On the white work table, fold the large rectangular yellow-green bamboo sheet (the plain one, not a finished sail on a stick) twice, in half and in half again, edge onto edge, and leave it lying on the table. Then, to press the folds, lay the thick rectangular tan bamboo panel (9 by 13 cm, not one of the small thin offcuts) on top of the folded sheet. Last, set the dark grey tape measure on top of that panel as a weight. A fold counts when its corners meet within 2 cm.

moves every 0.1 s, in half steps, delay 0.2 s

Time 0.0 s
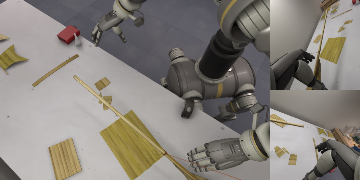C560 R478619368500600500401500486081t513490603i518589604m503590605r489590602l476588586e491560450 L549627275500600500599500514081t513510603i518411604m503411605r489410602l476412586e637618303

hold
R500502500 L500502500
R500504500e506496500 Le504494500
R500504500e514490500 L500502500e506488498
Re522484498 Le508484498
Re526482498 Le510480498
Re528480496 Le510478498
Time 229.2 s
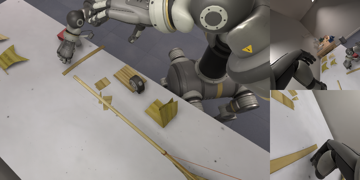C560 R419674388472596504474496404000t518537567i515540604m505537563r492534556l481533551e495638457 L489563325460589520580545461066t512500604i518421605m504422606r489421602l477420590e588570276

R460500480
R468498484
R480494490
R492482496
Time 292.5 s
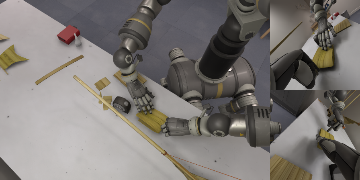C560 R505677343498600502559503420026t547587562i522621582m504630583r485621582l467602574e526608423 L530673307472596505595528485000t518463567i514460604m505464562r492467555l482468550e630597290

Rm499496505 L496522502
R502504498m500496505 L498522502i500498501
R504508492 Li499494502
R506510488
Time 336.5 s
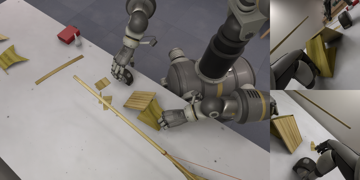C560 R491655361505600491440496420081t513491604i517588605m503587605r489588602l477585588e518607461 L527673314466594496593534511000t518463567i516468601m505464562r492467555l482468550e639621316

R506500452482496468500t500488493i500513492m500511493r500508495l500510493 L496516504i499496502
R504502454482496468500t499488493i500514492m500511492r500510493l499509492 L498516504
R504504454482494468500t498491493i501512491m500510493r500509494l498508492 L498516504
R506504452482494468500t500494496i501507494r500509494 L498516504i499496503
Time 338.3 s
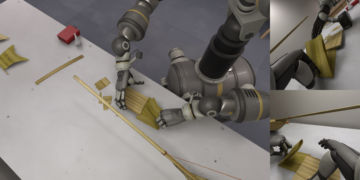C560 R500662336556575465447501416081t513472592i518606593m503606594r489607591l476600576e524614438 L525673315466594496593534511000t518463567i516469600m505464562r492467555l482468550e638623317

R478512516516502524500t500501500m500499500 L504502496500496502500
R478512516518504526500t501508504i500495503m500497501 L504500494498496502500
R484512512516504526500t501500500i500499501m500500501 L504498494498496502500
R492514508518502526500t500502501i500497501m500499501 L506490494498498506500
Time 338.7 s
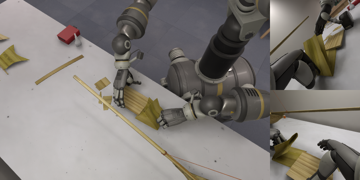C560 R496664340544585472445501417081t512477596i518601597m503602597r489602594l477598578e521611441 L526672314465594495593535513000t518463567i515465602m505464562r492467555l482468550e640623319

R502514502518500528500t500511505i500493503m500496502 L506482496498498510500i499498501
R510514494518500528500t500498499i500502499m500500499 L506484496498498510500
R512514492516500524500m500501499 L504488496498500510500
R510512492512500520500t500493496
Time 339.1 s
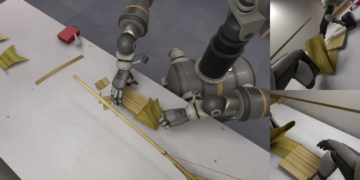C560 R495668341523596485443501418081t513485600i518596600m503599599r489602594l477598578e520608440 L527669313460591493590541514000t518463567i514460605m505464562r492467555l482468550e642623322

R508510494510500514500m500501500 L502498500
L500500500
hold
hold
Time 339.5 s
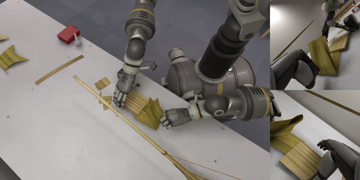C560 R496670340512599492443501418081t513478596i518601597m503601598r489602594l477598578e520608438 L527668313457590493589543514000t518463567i514460605m505464562r492467555l482468550e643623322

hold
hold
R502500500
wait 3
R502504500502500502500t500501501i500498501r500499501l500499500 L494502506
R502508498502502504500t500506503i500496502m500498501 L488502510
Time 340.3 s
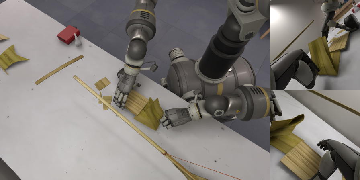C560 R496669340512599492443501418081t513478596i518601597m503601598r489602594l477598578e520608438 L527668313457590493589543514000t518463567i514460605m505464562r492467555l482468550e643623322

R504512496502504504500t500501501i500498501m500499500r500499501 L486504512
R504512496502504504500t500506503i500497502m500498501 L486504510500498500500
R502510496504504504500t500498499i500501499m500500501l499503498e502498490 L488506508
R502508498504504504500 L490506508500500498500
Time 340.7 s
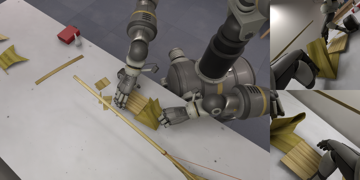C560 R497671339509599494442500419081t513481598i518598599m503600598r489601595l477595580e522610436 L524669315457590492589543514000t518463567i514460605m505464562r492467555l482468550e641626324

R500506498i500502499 L490506506
L490508506502500498500
R500500500 L492510504i500499500
L492510504500500498500
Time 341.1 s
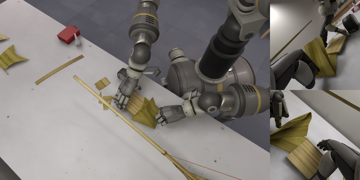C560 R497673339507600495440501420081t513479597i518600598m503600599r489601596l476598578e522609435 L523670316458591493589542515000t518463567i514460605m505464562r492467555l482468550e639627325

L494512502500500498500
L494512502500500498500
L496510500500500498500
L496508500
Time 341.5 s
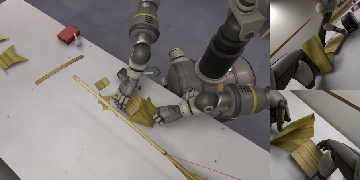C560 R497673339508600495440501420081t513479597i518600598m503600599r489601596l476598578e522609435 L521672317460591493590541515000t518463567i515462604m505464562r492467555l482468550e637629325

hold
hold
hold
R496498500498506500500t500503502i500496503m500495503r500497502l500497503 L504496500
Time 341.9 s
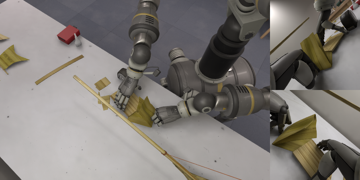C560 R497673339508600495440501420081t513479597i518600598m503600599r489601596l476598578e522609435 L520674317460591493590540515000t518463567i515462604m505464562r492467555l482468550e636629326

R488494502498514498500t500506504i500492505m500492505r500493504l500494505 L506490502500500502500
R482490504496522496500t500509506i500490506m500489505r500490506l500491507 L502484502500500504500i500498501
R476488506496526496500t500509505i500489505m500489503r500489505l500491507 L496482502
R478492504496524496500t500507503i500489503m500489501r500489503l500491506 L494484502500500502500
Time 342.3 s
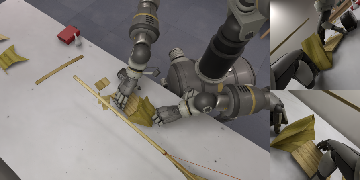C560 R495672339508599493435500424081t513483600i518595601m503595603r489597598l476594582e522610435 L521672317459591493590541515000t518463567i515462604m505464562r492467555l482468550e637629326

R484496502498518498500t500507502i500488501m500489500r500489501l500491505 L494484502
R492500500498510500500t500509501i500490500m500489500r500489500 L494486504500500502500
R496504500t500509501i500496500m500494501r500495500l501494503 L494488502
R500508500i500496500m500496500r500495500 L496494502
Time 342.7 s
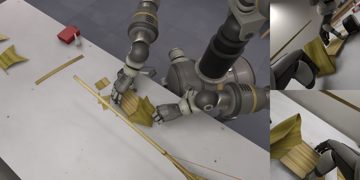C560 R491670340509599490424500436075t513492604i518580605m503581605r489583602l476583589e523611435 L520668318458590493589543515000t518463567i515460605m505464562r492467555l482468550e637629326

R502510498t500505500m500498500r500497500l500497501
R502508498t500504500l500498501
R502508500t500505500i500498500m500498500
R500508500t500514500i500493500m500496500
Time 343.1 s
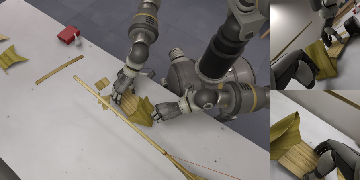C560 R491672340509599489423500436062t513501605i518575605m503575605r489576602l477577591e524612435 L519667318458590493589543515000t518463567i515460605m505464562r492467555l482468550e636629326

R500506500t500501500i500501500m500500501 L500500500
R502506500i500502500
hold
hold
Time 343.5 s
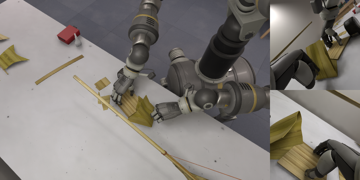C560 R491672339508599489423499436052t513508605i518572605m503574605r489576602l477577591e524612435 L519667318457590493589543515000t518463567i515460605m505464562r492467555l482468550e636629326

hold
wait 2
Rm500501501 L500498498
hold
hold
